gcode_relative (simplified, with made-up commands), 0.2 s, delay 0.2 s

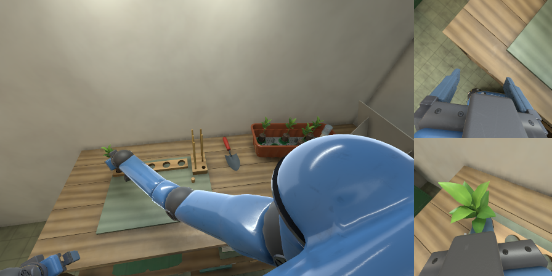R 823 -51 109, 76 14 -64, 18 -98 0, 2. L 469 221 148, 43 0 -91, 0 -100 0, 94. Base. Camera 95 -52 792, 57 -46 -68, -62 -78 0

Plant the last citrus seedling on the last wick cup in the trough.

T1 G91 G1 X-10.5 Y-2.3 Z30.9 A0.0 B0.0 C0.0 S4.7
